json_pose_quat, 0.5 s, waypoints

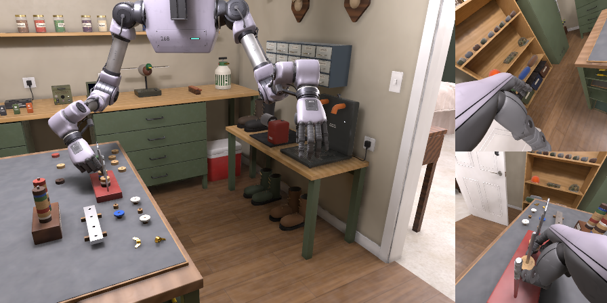R 394 -267 74, -25 34 -91, 86 51 -4, 15, tips 14 25 124, 22 65 126, 5 45 63, -12 43 55, -28 40 51. L 592 425 254, 0 0 -100, -100 0 0, 96, tips 15 12 123, 26 -105 124, 5 -106 125, -16 -106 122, -40 -102 103. Base. Camera 1496 253 584, -93 -4 -36, -5 100 0
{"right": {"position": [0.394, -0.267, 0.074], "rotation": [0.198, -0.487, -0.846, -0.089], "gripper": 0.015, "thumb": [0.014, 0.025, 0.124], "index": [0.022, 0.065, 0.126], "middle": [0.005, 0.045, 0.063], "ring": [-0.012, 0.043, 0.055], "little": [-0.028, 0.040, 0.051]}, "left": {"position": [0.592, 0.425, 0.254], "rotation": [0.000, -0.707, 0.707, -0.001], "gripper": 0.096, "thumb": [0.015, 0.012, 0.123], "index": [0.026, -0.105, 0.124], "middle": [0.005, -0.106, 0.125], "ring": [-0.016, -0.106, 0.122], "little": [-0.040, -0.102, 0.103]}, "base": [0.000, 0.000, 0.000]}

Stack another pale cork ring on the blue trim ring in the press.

{"right": {"rotation": [0.201, -0.485, -0.847, -0.088], "gripper": 0.022, "thumb": [0.014, 0.020, 0.124], "index": [0.022, 0.071, 0.126], "middle": [0.005, 0.044, 0.064], "ring": [-0.012, 0.043, 0.057], "little": [-0.028, 0.039, 0.052]}}
